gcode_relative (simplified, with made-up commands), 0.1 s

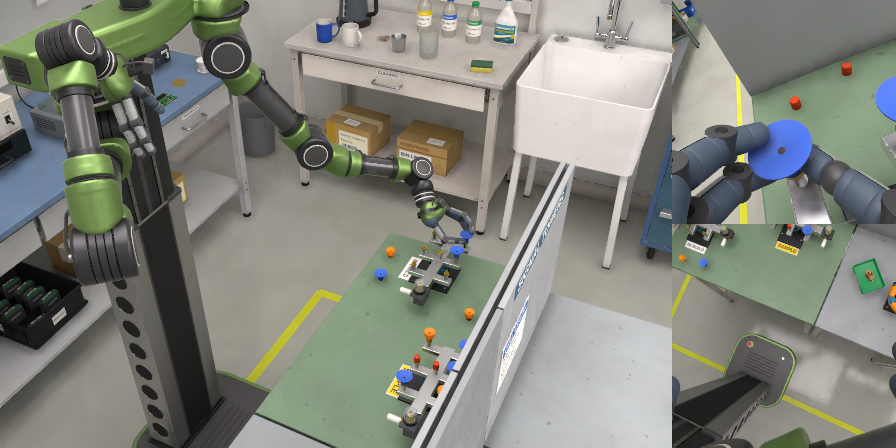R 231 -234 1604, 32 22 -92, 47 -88 -5, 126, tips 0 -75 146, 12 74 147, -12 74 147. L 645 493 964, 89 -2 -46, -23 -89 -40, 12, tips 0 16 144, 12 -17 146, -12 -8 146. Base. Camera 1125 -1133 2285, -39 70 -61, 88 47 -3

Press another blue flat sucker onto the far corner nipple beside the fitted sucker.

T1 G91 G1 X-0.4 Y-0.1 Z0.0
T2 G91 G1 X-0.3 Y-0.1 Z-2.1 A0.0 B0.0 C0.0 S0.0
